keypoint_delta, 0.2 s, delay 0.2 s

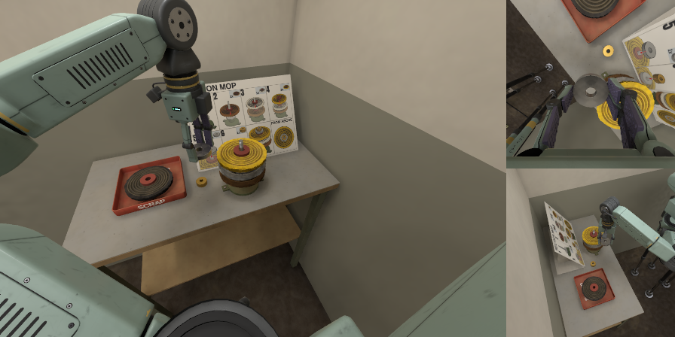R -135 281 378, 0 100 0, 22 0 97, 56. Camera 1315, 0 68 73, 100 0 0

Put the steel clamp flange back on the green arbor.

R574486553507500509491500492
